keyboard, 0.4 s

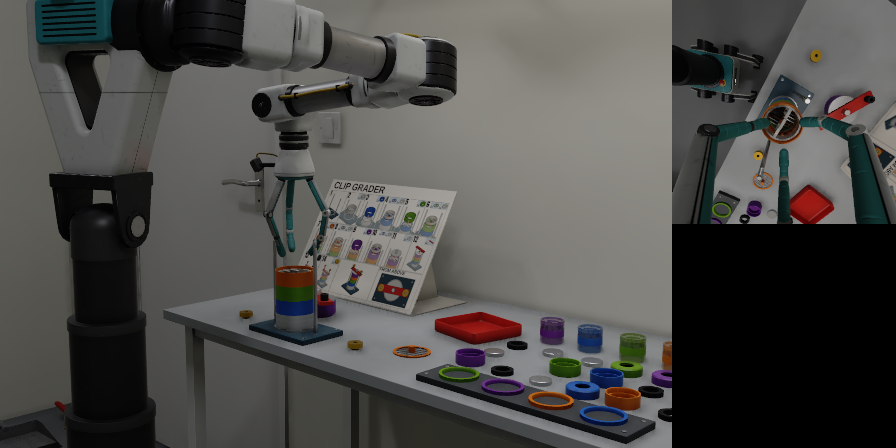R -84 309 1766, 0 100 0, 73 0 68, 54, tips 0 -32 200, 29 17 200, -29 17 199. Base. Camera 1283, 0 14 99, 100 1 0

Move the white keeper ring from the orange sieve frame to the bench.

> f18 x27 thumb 0 11 0 index -6 -3 0 middle 6 -3 0
